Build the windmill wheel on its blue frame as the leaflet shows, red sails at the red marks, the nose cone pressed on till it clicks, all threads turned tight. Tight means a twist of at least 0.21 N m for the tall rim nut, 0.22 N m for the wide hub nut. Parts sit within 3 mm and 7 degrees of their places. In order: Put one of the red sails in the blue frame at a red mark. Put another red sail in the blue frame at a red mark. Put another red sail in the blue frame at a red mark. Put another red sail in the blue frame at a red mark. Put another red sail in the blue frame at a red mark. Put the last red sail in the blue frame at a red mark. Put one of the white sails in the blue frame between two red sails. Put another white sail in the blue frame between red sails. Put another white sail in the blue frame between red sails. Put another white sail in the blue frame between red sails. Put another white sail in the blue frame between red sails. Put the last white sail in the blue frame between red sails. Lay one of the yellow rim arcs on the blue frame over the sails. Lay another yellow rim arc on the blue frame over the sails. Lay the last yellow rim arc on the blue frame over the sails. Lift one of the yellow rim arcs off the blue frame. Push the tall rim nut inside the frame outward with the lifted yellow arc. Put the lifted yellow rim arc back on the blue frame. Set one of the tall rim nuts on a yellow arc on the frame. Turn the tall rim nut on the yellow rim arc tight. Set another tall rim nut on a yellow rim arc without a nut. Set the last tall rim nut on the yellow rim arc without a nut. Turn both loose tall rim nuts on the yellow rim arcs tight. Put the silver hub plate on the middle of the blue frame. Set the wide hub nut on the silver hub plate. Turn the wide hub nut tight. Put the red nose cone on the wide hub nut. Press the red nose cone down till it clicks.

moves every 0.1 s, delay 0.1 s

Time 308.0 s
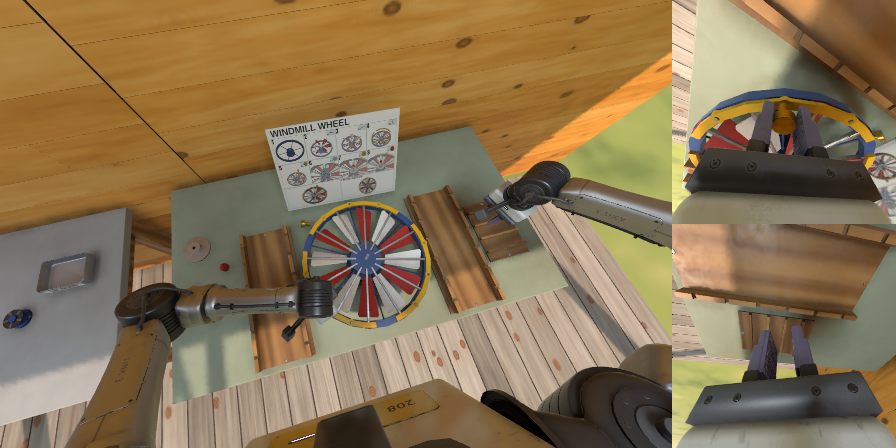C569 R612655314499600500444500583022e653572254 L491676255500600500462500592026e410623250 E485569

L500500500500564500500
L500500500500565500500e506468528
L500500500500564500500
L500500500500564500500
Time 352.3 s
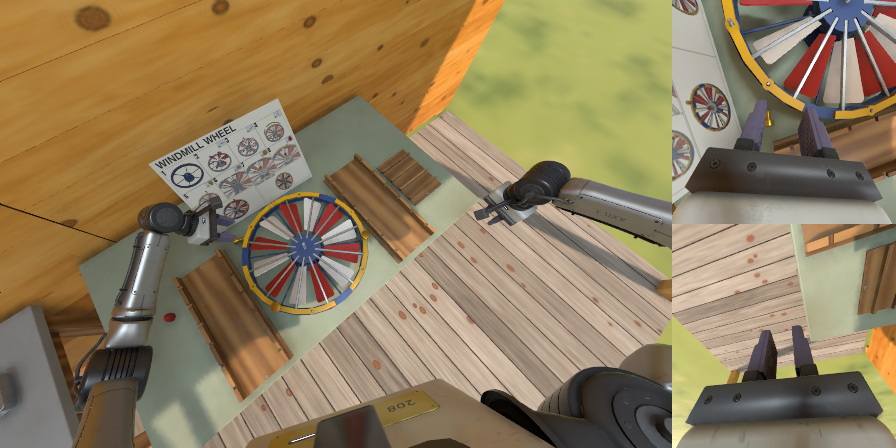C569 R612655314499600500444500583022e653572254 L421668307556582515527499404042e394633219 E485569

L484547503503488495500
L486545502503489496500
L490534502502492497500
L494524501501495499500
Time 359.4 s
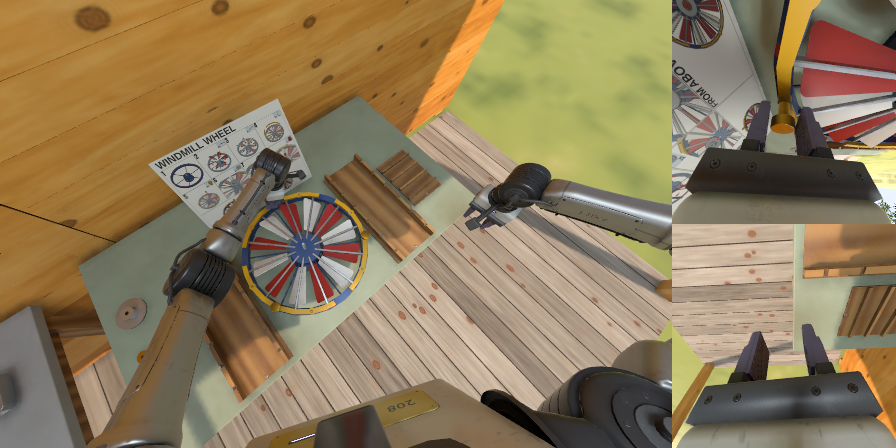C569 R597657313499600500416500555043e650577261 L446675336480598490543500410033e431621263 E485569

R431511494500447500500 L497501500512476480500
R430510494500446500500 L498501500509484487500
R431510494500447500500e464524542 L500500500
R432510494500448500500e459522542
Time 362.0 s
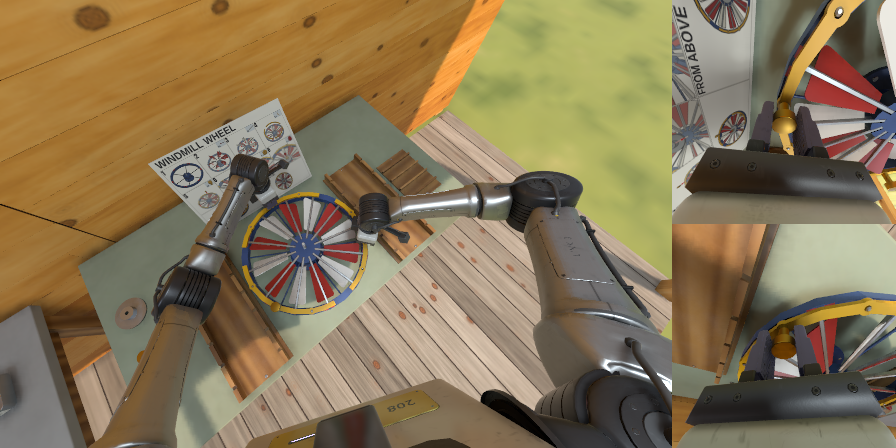C569 R525675306500600500478500402026e601602299 L445675336500600500563500422027e425626257 E485569

hold
R500500500500513500500 L500500500500513500500
R500500500500537500500 L500500500500535500500
R500500500500556500500 L500500500500553500500
R500500500500563500500 L500500500500559500500
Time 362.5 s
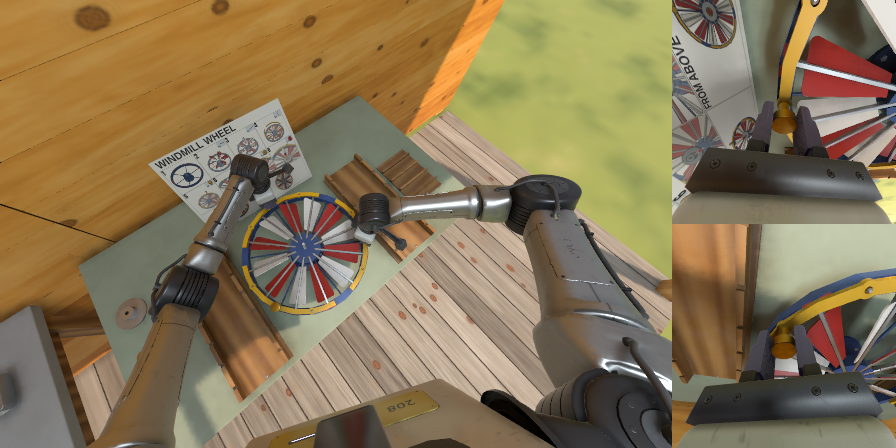C569 R525675306500600500448500415026e602604298 L445675336500600500535500406027e424625257 E485569

R500500500500564500500 L500500500501560499500e489489504
R500500500500564500500 L500500500501560499500
R500500500500564501500 L500500500501560500500
R500500500500563501500 L500500499501560500500
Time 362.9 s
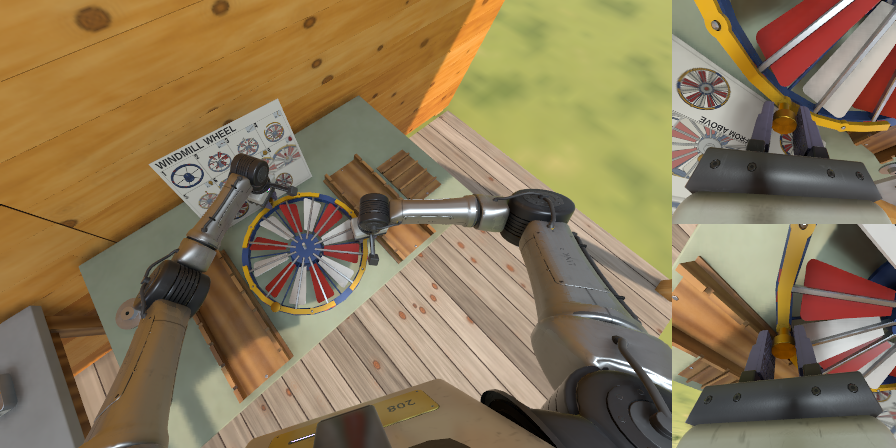C569 R525676306500600500400500499026e603612293 L445675336501600500445500417027e420620259 E485569

R501500500500564500500 L500500499501560500500
R501500500500564500500 L500500499500560500500e492490504
R501500500500564501500 L500500499500560500500
R501500500500564501500 L500500499500560500500
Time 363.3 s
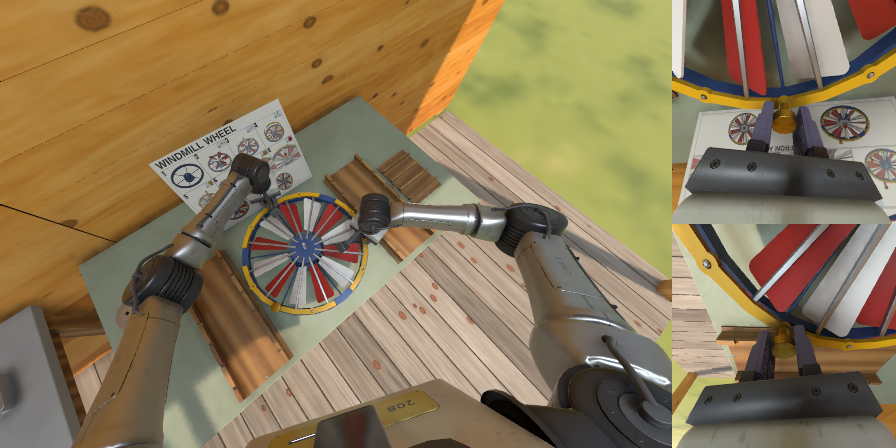C569 R525675306500600500437500578026e604618288 L446675336500600500401500487027e417616261 E485569

R501500500500564500500 L500500499500560500500
R501500500500563500500 L499500499500560499500
R501500500500563500500 L499500499500560499500
R501500500500564500500 L499500499500560500500e494490503
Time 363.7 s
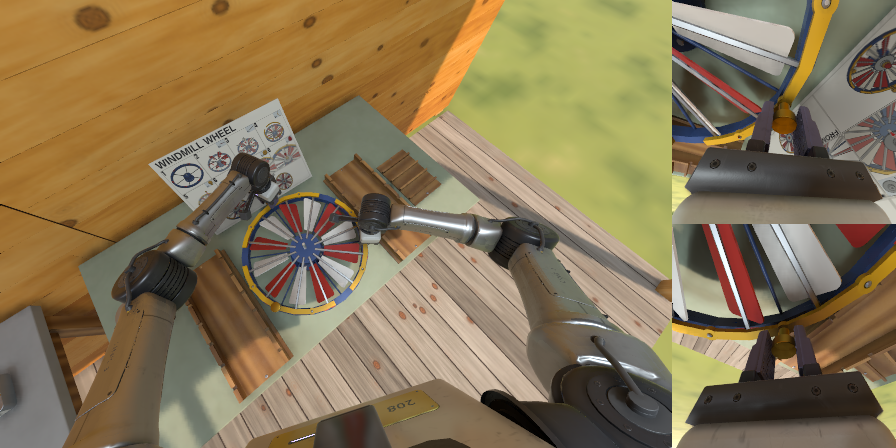C569 R524675306499600500510500599026e603624284 L446675336501600500418500557027e416614261 E485569

R501500500500564500500 L499500499500559500500
R501500500500564500500 L499500499501560500500
R501500500500563500500 L499500499501560500500
R501500500499563500500e489522478 L499500499501560500500
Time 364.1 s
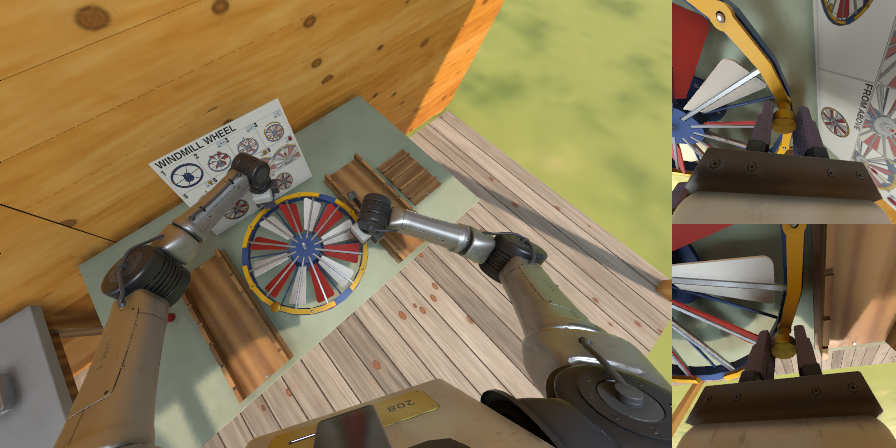C569 R525675306500600501590500544026e601633276 L446675336501600500499500600027e414610263 E485569

R501500500500564501500 L499500500501560500500
R501500500500564501500 L499500500501559500500
R501500500500563501500 L499500500501559500500
R501500500499562501500 L499500500501558500500e496492503
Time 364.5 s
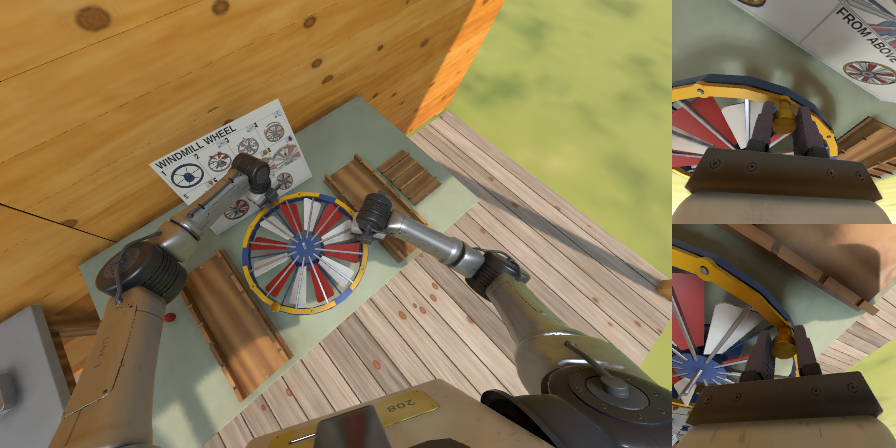C569 R525676306500600501590500457026e595643266 L446675336500600499574500568027e414608264 E485569

R501500500500561501500e488513485 L499500501502557500500
R501500500500560500500e494506493 L499500501501557499500
R501500500500551500500 L500500501501549499500
R501500500500530500500 L500500501501529499500
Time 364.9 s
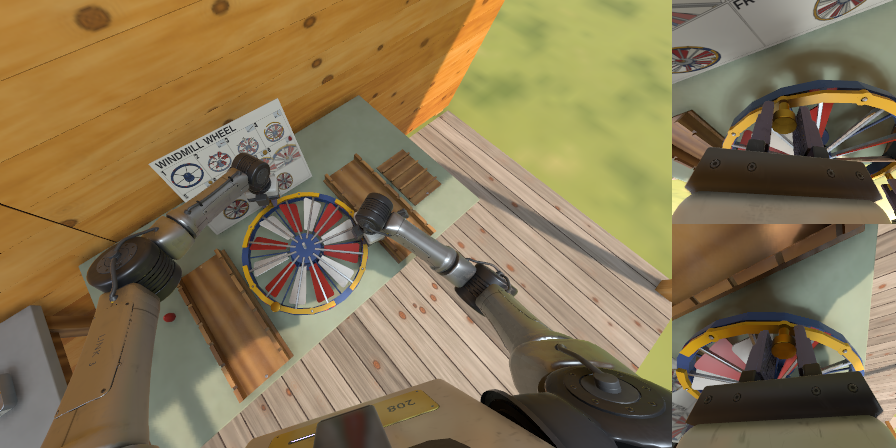C569 R525676306500600500538500407026e592646262 L445675336500600499600500504027e413605265 E485569

hold
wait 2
R501500500500499500510 L500500501500499500510
R501500500500499500507 L500500501500499500507
hold
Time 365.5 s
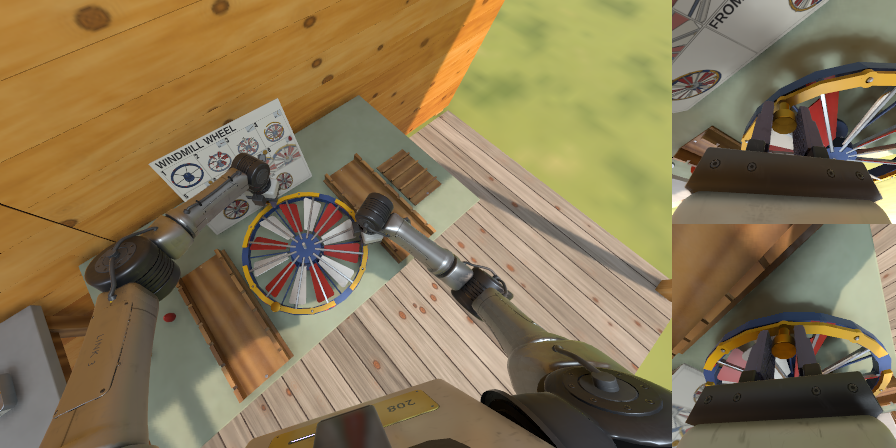C569 R525676306500600500521500402026e590648260 L445675336500600500599500488027e413605265 E485569

hold
R498500500500490500500e510490513 L501500500500491499500
R497500500500468500500e528468538 L500500500500469500500
R500499502501449500500e533457547 L500500501500449500500
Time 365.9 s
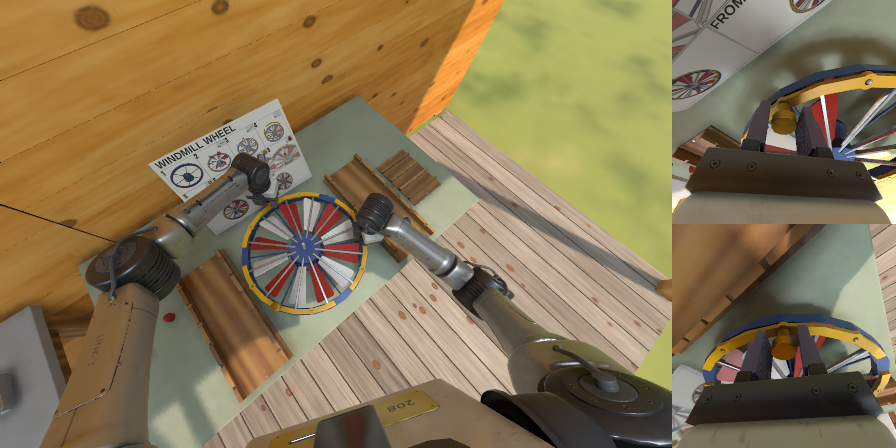C569 R525676306500600500526500403033e591646262 L445675336500600500600500492034e413605265 E485569

R503499502500440500500 L501500501500440500500
R501500499499438500500 L500500499500439500500
R499501498499437500500 L499501498499439500500
R500500500500437500500 L500500500499439500500e502505499
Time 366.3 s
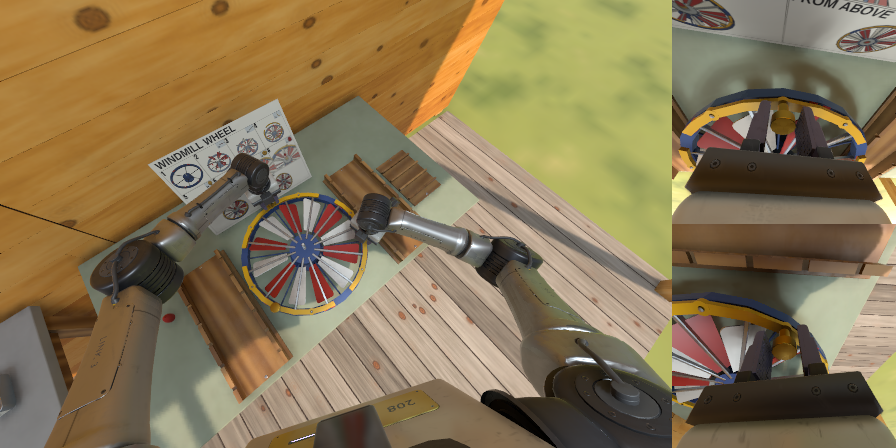C569 R525676306500600501591500459033e602630279 L445676336500600500569500572034e413608264 E485569

R500499501500438500500 L501499501499439500500
R500500500500439500500 L500500500500439500500
R499500499500439500500 L500501499500439500500
R500500499500438500500 L500500500499439500500
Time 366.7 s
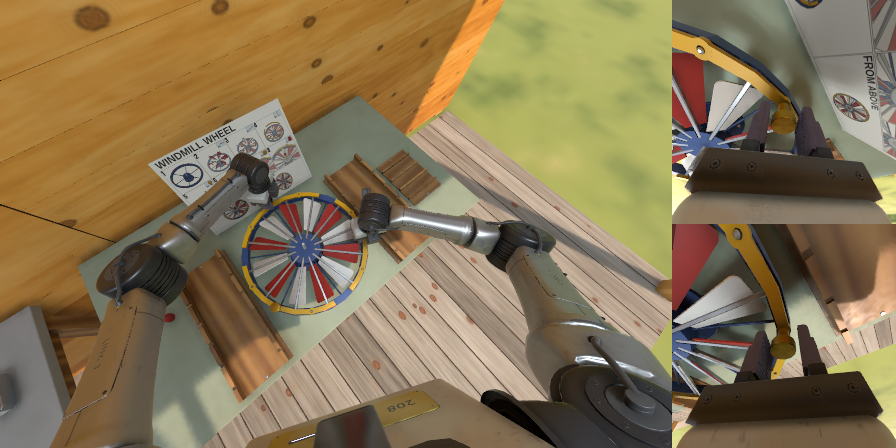C569 R525676306500600501590500544033e603623285 L445675336501600500490500600034e414611262 E485569

R500499500500438500500 L500500501499439500500e504505498
R500500501500439500500 L500500501499439500500
R500500500500440500500e501488509 L499500500499440500500
R500500500500440500500 L500500499499441500500
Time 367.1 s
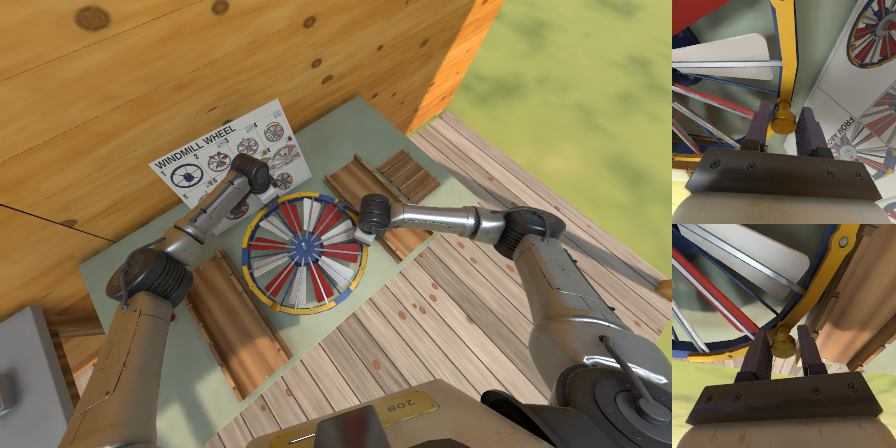C569 R524676306500600501525500597033e604617290 L445675336501600500418501558034e416614261 E485569

R500500499500439500500 L500500499500441501500
R500499501500439500500 L500500500500440501500
R500500501500438500500 L500500500500439500500e504506498
R500500500500438500500 L500500500499438500500
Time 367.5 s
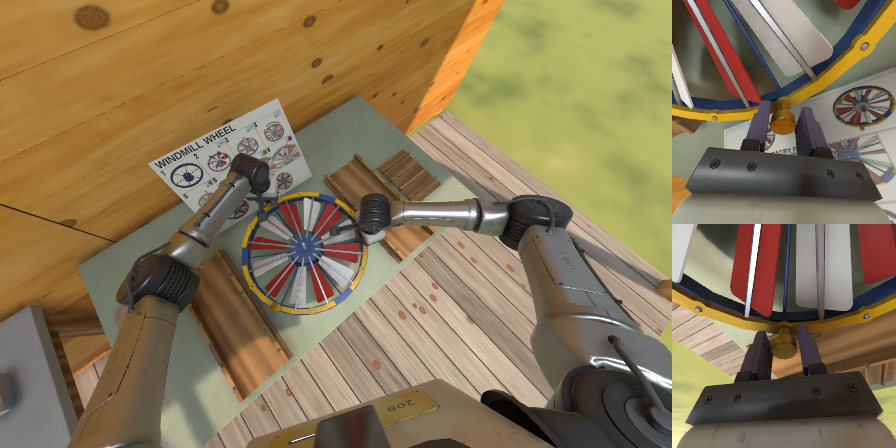C569 R525676306499600500452499588033e604612293 L445675336500600500401500488034e417617260 E485569

R500500500500438500500 L500500500500439500500
R500500500500439500500 L500501500500439500500
R501500500500438500500 L500500500500439500500
R500500500500446500500 L500500500499439500500
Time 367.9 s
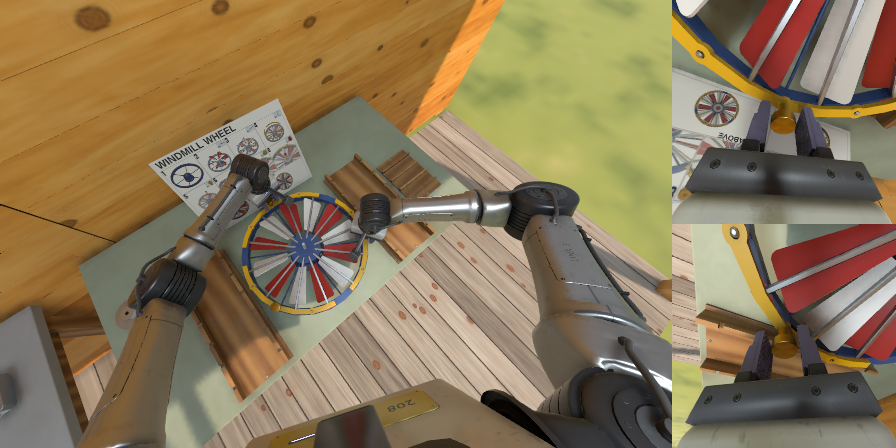C569 R525676306499600500400499509033e602605298 L445675336500600500454500411034e420621258 E485569

R500499500500467500500 L500500500499439500500e508508497
L500501500500446500500
L500500500500467500500
hold
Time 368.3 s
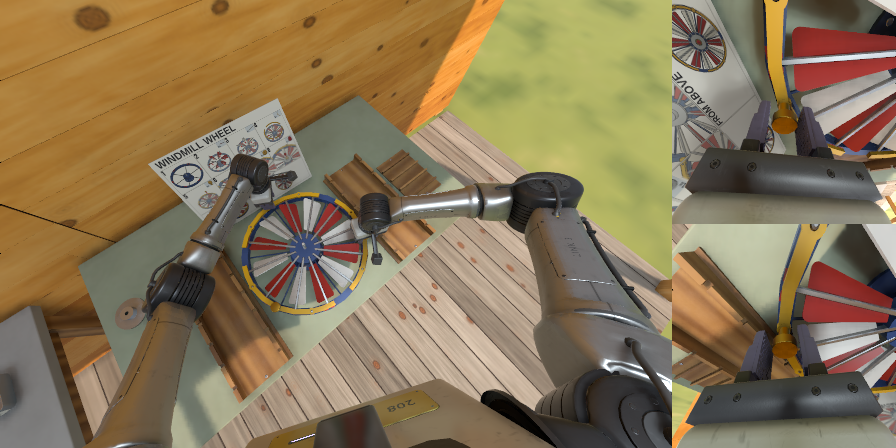C569 R525676306499600500405499469033e602603299 L445675336501600500531500405034e423624257 E485569

hold
hold
R500500500500500500467 L499500500500500500466
L500500500
hold
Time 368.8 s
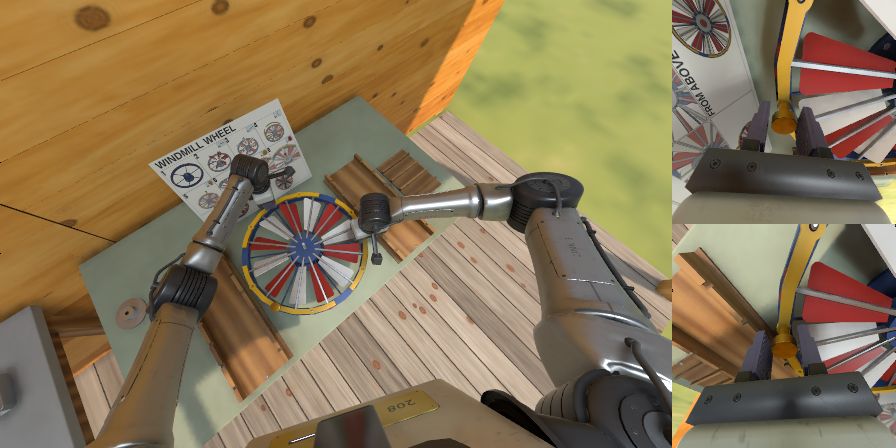C569 R525676306499600499405499469033e602603299 L445675336501600500535499406034e423624257 E485569

hold
hold
hold
R501500500500507499500 L500500500500508500500
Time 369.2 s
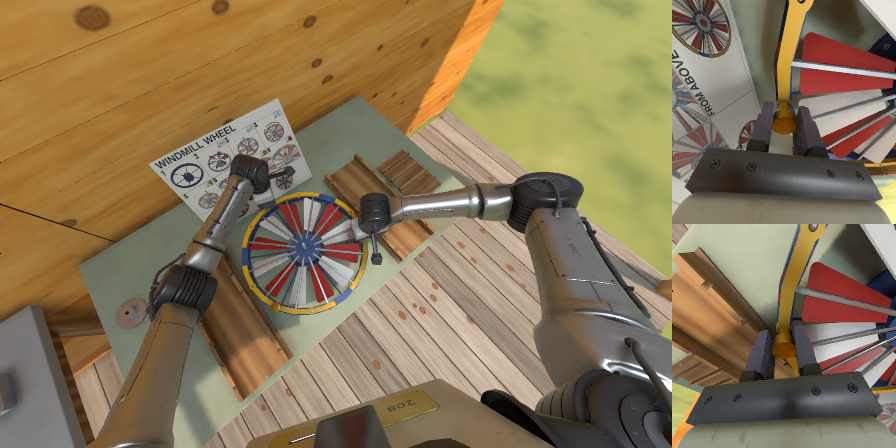C569 R525676306499600499405499469026e602603299 L445675336501600500535499406026e423624257 E485569

R501500500500529499500 L500500500501529500500
R501500500500550500500 L500500500501550500500
R500500500500561500500 L500500500501560500500e490489504
R500500500500562500500 L500500500501561500500
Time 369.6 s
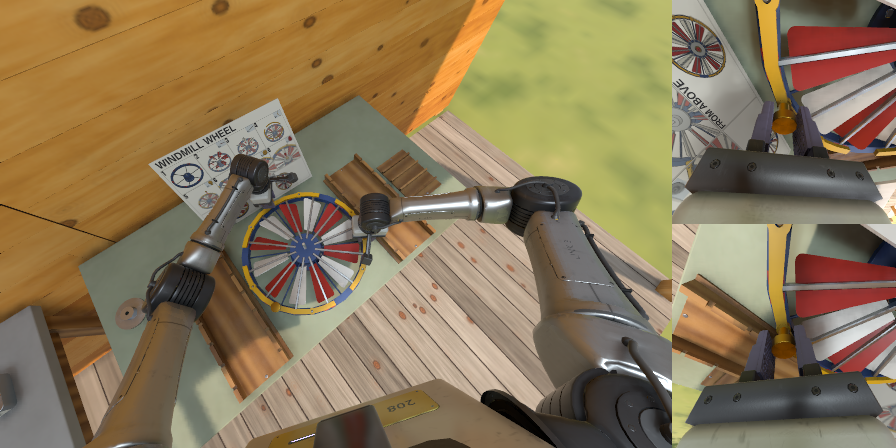C569 R525676306499600500400499505026e603605297 L445675336501600500499500400026e422623258 E485569

R500500500500562500500 L500500500501561500500
R501500500499562500500 L500500499501562500500
R501500500499563500500 L500500499501562500500
R501500500499563500500 L500500499501562500500e491490503
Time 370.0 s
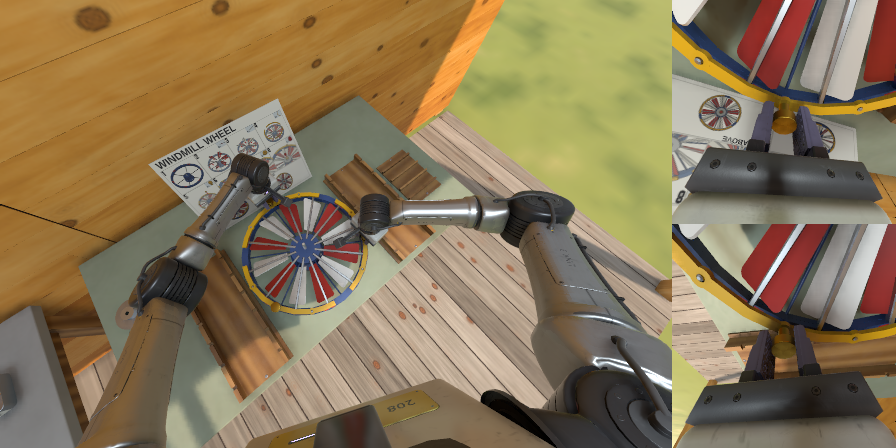C569 R525676306499600500440499580026e604612293 L445676336500600499423500436026e419619260 E485569

R501500500500563500500 L500500499501562499500
R501500500499562500500 L500500499500562499500
R501500500499562500500 L500500499500562500500
R501500500499563500500 L499500499500561500500
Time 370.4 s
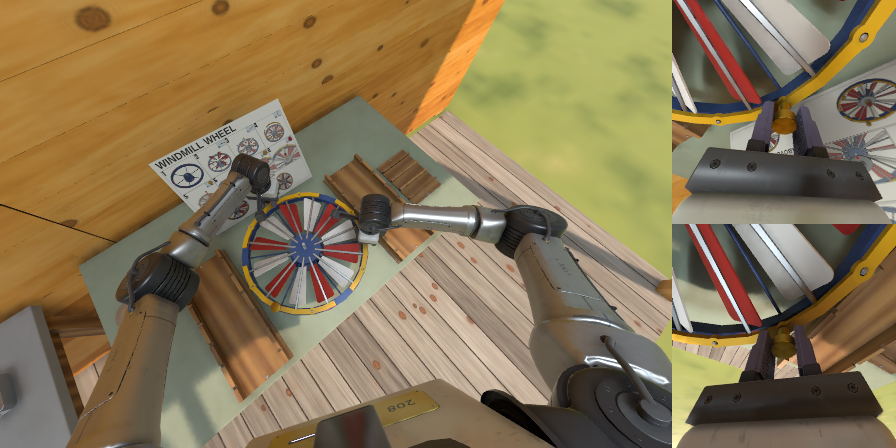C569 R525676306499600501534500594026e604620287 L446676336500600500404500528026e416614261 E485569

R501500500499563500500 L499500499500561500500
R501500500499562500500 L499500499500561500500e494490503
R501500500499562501500 L499500499500562500500
R501500500500562501500 L499500499501561500500
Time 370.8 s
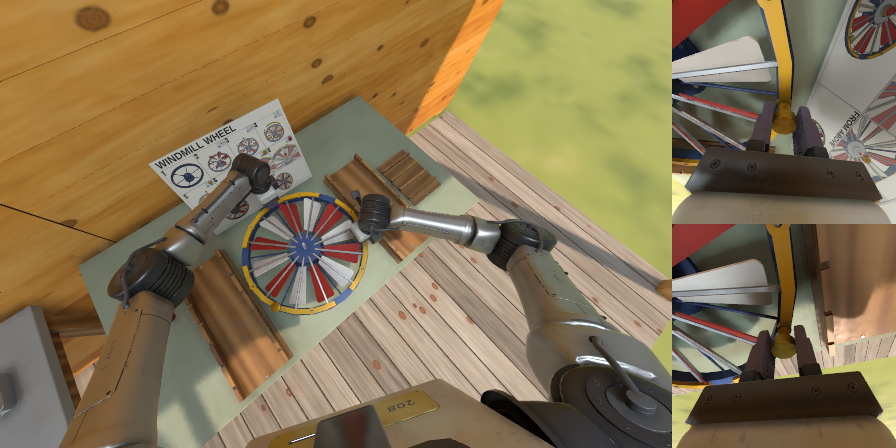C569 R525676306500600501594500533026e603628281 L446676336501600500459500591026e415611263 E485569

R501500500500562501500 L499500499501561500500
R501500500500563500500 L499500500501562500500
R501500500500563500500e492518483 L499500500501562500500
R501500500500563501500 L499500500501562500500
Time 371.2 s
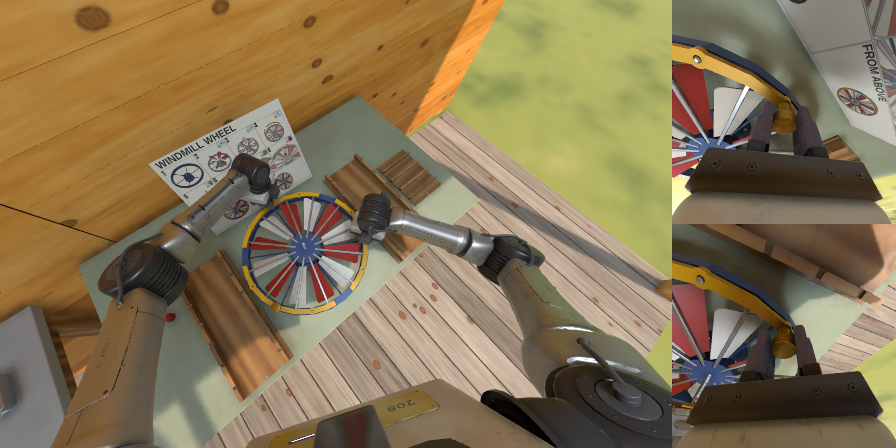C569 R525676306500600501591500458026e600634276 L446676336501600500533500594026e414609263 E485569

R501500500500562501500 L499500500501561500500e496491503
R501500500500555501500 L499500500501561500500
R501500500500533500500 L499500501501562499500
R501500500500512500500 L500500501501554499500
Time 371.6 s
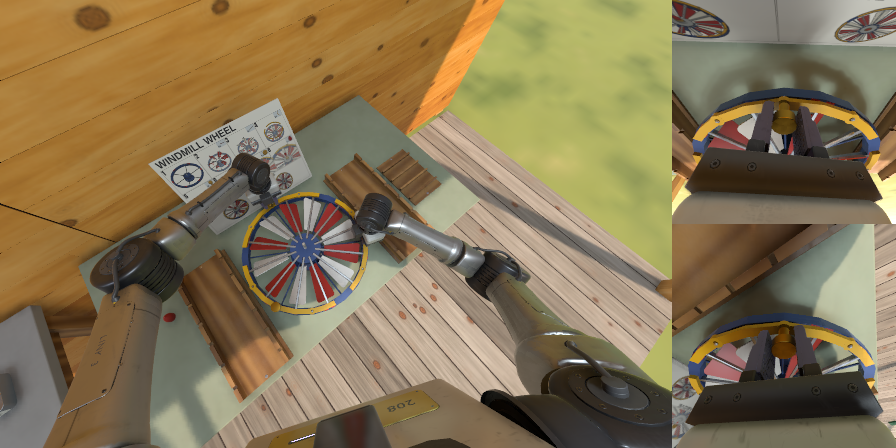C569 R525676306500600500522500402026e595642267 L446676336500600499597500526026e413605265 E485569

L500500501501533499500
hold
hold
R501500500500499500510 L500500501501500499510
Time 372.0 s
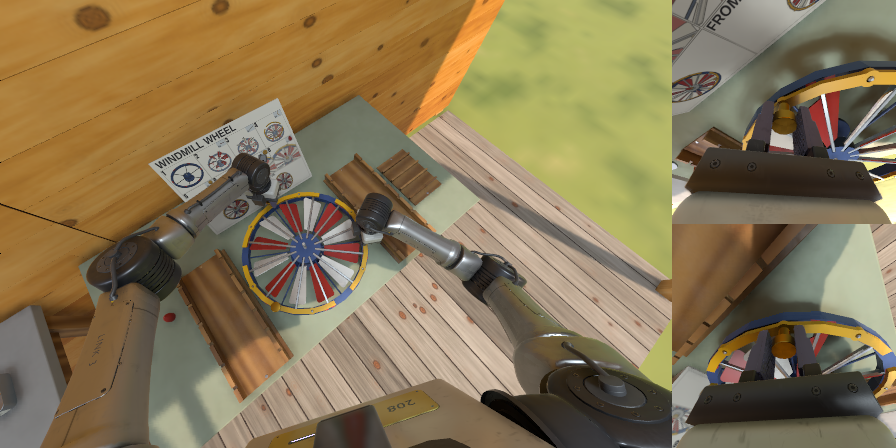C569 R525676306500600500517500402026e595642267 L445676336500600499599500486026e413605265 E485569

R501500500500499500507 L500500501501500499507
hold
hold
hold
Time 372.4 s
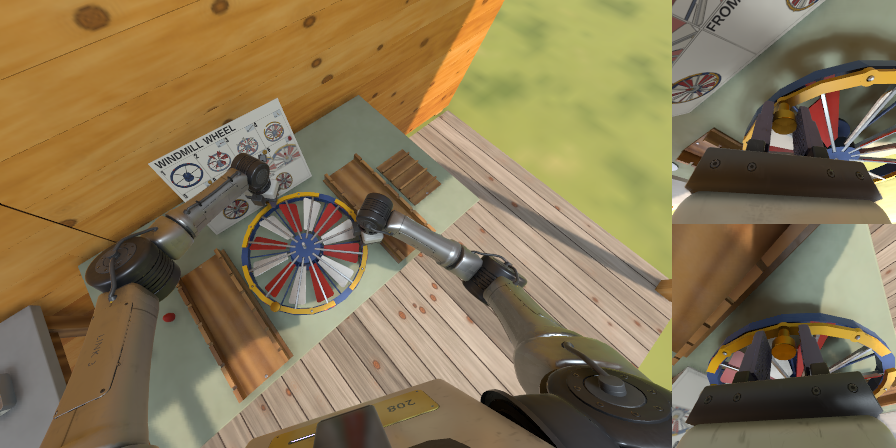C569 R525676306500600500518500402036e595642267 L445676336500600500599500485026e413605265 E485569

hold
R499500500500499500500 L501500499500499500500
R499500500500483500500e509486515 L500500500500482500500
R499500500500461500500 L500500500499459500500
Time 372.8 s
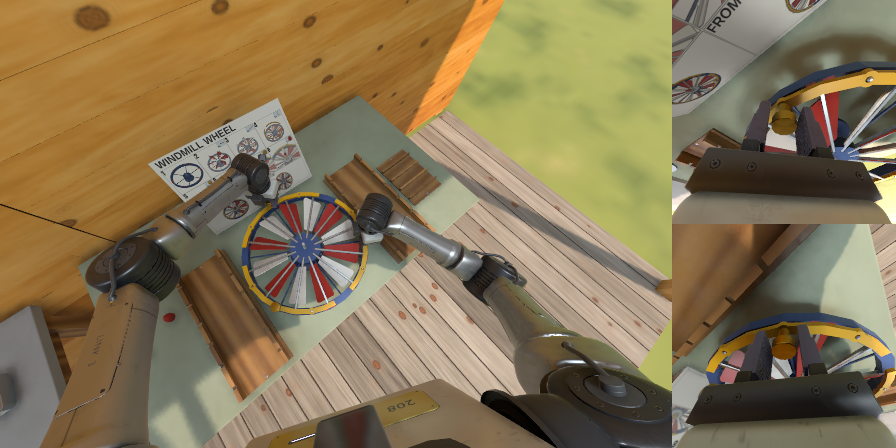C569 R525676306500600500518500402033e595642267 L445676336501600500599499486033e412605265 E485569

R502500502500447500500 L500500501499444500500e501503499
R501500500500442500500 L501500500499439500500
R500500499500442500500 L499500499500439501500
R500499500500442500500 L500500500500439500500
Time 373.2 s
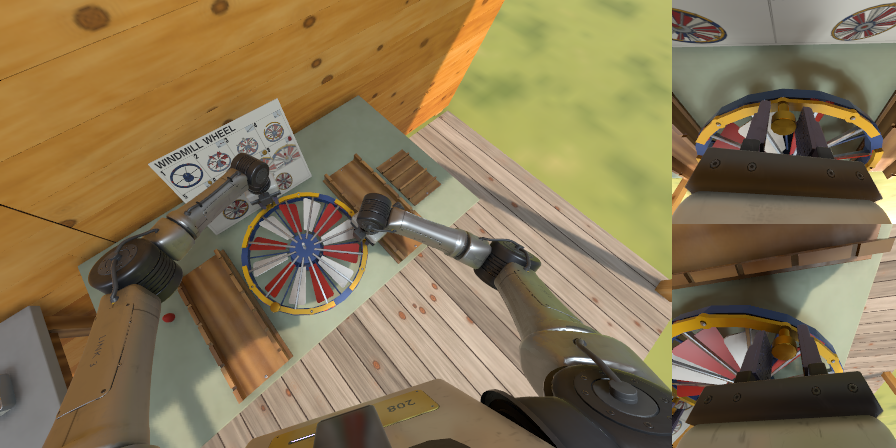C569 R525676306500600500574500433033e600634275 L445675336501600500586499552033e413606264 E485569

R501500501500442500500 L501500500499439500500
R500500500500441500500 L500500500499438500500e502504498
R500500500500441500500 L500500500499438500500
R499500500500441500500 L499500500500438500500
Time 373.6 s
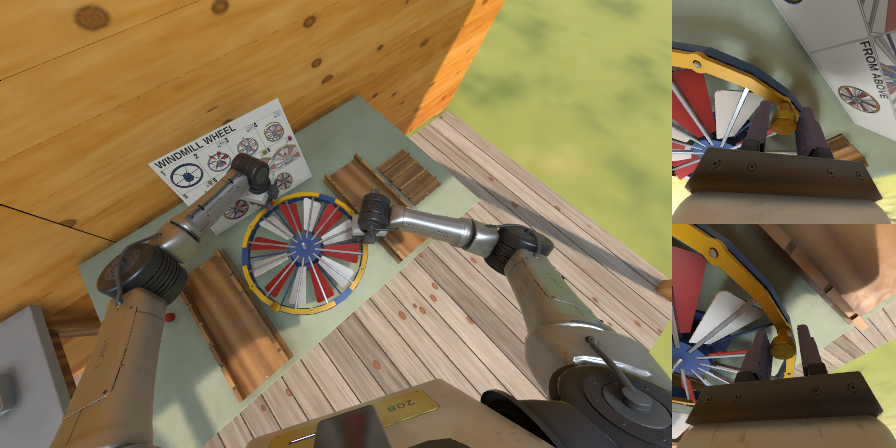C569 R525676306500600500598500520033e603624284 L445676336501600500505500600033e414610263 E485569

R500500500500442500500 L500500500499439500500
R500500500500442500500 L500500500499439500500
R500499500500442500500 L500500500499439500500
R500499500500442500500 L500500500500439501500e503506497
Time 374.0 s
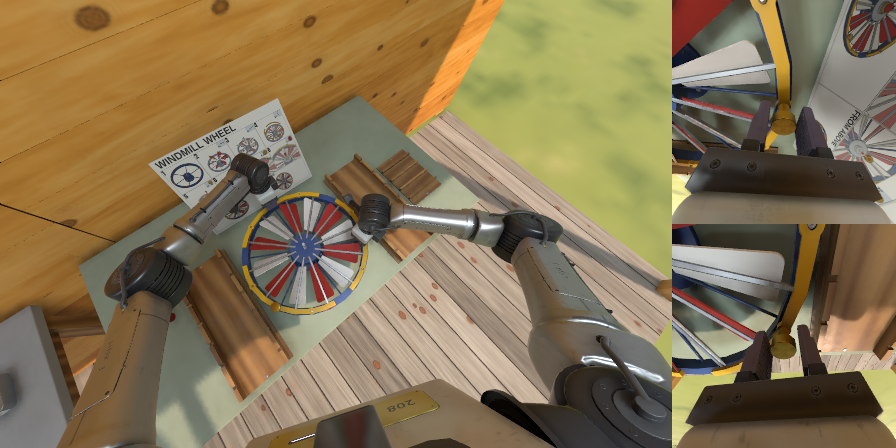C569 R525676306500600500552500585033e604618289 L445676336501600500427501569033e415613262 E485569

R500500500500441500500 L500500500500438501500
R500500500500441500500 L500500500500438500500
R500500500500442500500 L500501500499438499500
R500500500500442500500 L500500500499439500500
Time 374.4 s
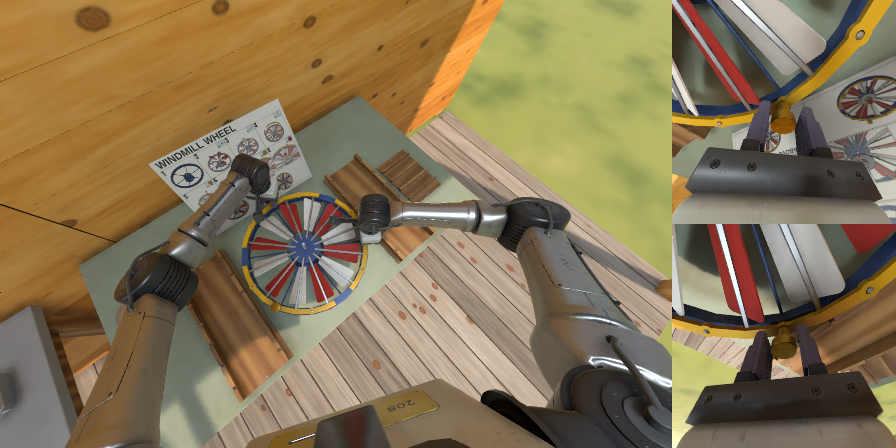C569 R525676306500600500482500598033e603613292 L445676336500600500400500499033e416616260 E485569

R501500500500442500500 L500500500499439500500e505507498
R500500500500441500500 L500500500500439500500
R499500499500441500500 L500500500500439500500
R499500500500442500500 L500500499499439500500
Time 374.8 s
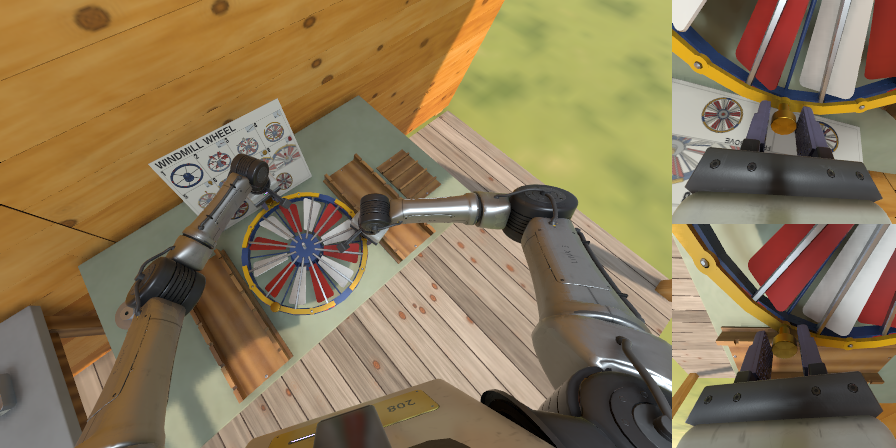C569 R525676306500600500410500544033e602606297 L445675336501600500444501417033e420620259 E485569

R501499500500442500500 L500500500499439500500
R501499500500442500500 L500500500500439501500e507508497
R500500500500458500500 L500501500500455501500
R499500500500480500500 L500500500500479500500
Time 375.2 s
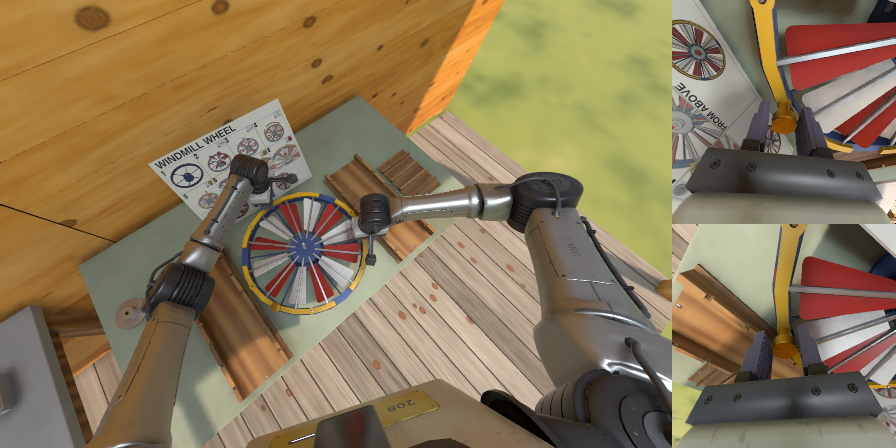C569 R525676306500600500403500475033e602602299 L445676336501600500517500401033e422623258 E485569

R500500500 L500500500
hold
R500500501500501500466 L500500500500501500467
R500500500 L500500500
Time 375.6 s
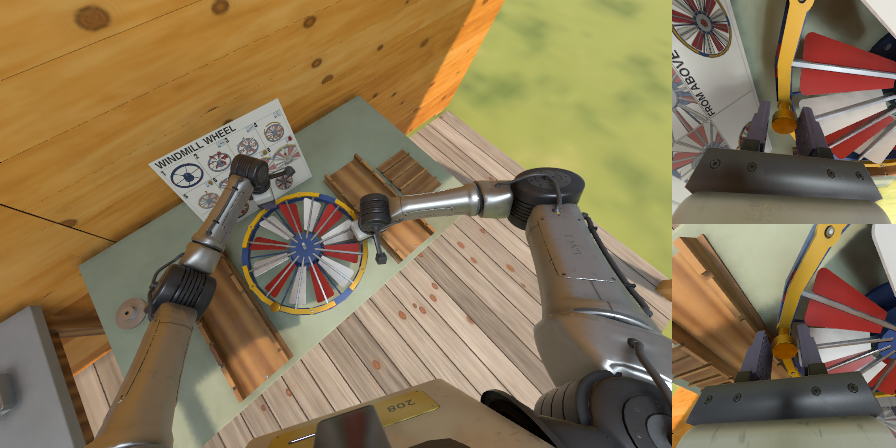C569 R525676306500600500409499458033e601601300 L445676336501600500535500406033e423624257 E485569

L500500500500500500500
hold
hold
hold
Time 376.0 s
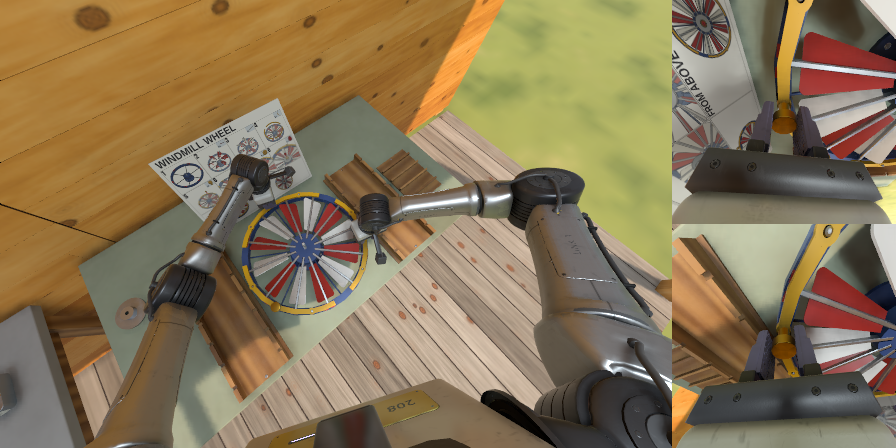C569 R525676306499600500409499458026e601601300 L445676336501600500534500406026e423624257 E485569

L500500500500501500500
R500500500500516500500 L500500500500517500500
R500500500500539500500 L500500500500540500500
R500500500500554500500 L500500500501556500500
R500500500499558500500 L500500500501561500500
